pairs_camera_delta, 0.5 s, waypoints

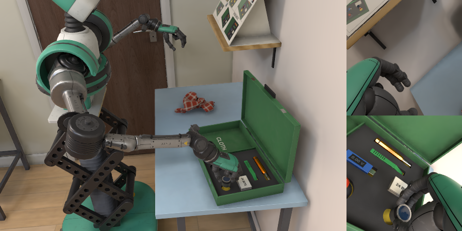R 181 217 1093, 6 83 55, 98 -14 10, 22, tips 15 29 124, 24 65 125, 6 68 125, -10 43 56, -22 42 51. L 26 -356 1629, 44 80 42, -87 27 41, 36, tips 15 -22 124, 24 -73 125, 6 -72 125, -10 -40 66, -21 -39 60. Base. Camera 855, -7 -84 -54

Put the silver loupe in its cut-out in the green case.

R: position x=+1 y=+8 z=+10 rotation rx=+0.1 ry=+0.1 rz=+0.0 grip=-15 thumb thumb_x=+1 thumb_y=+14 thumb_z=-4 index index_x=-1 index_y=-5 index_z=-1 middle middle_x=+0 middle_y=-10 middle_z=-3 ring ring_x=+0 ring_y=-1 ring_z=+1 little little_x=+0 little_y=+0 little_z=+0 | L: position x=+0 y=+0 z=+0 rotation rx=+0.1 ry=+0.0 rz=+0.0 grip=+1 thumb thumb_x=+0 thumb_y=+0 thumb_z=+0 index index_x=+0 index_y=+0 index_z=+0 middle middle_x=+0 middle_y=+0 middle_z=+0 ring ring_x=+0 ring_y=+0 ring_z=-1 little little_x=+0 little_y=+0 little_z=+0 | base forward=+0 left=+0 turn_left=+0.0
